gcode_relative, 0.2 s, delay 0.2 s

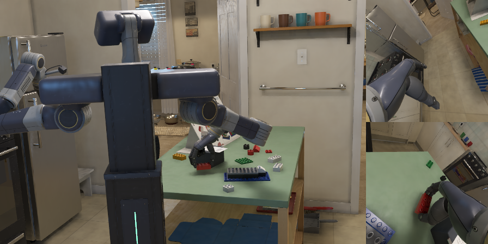R 499 -242 845, 0 0 -100, -11 99 0, 57, tips 16 13 125, 24 85 126, 6 85 125, -10 41 56, -22 41 51. L 413 378 1135, 0 0 -100, -100 0 0, 96, tips 15 12 123, 21 -106 124, 4 -106 125, -13 -107 122, -28 -104 102. Base. Camera -1358 -135 1426, 98 -1 -20, -2 -100 -5

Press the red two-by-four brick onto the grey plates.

T1 G91 G1 X-9.3 Y-14.0 Z5.0 A0.3 B-0.3 C-13.0 S42.5
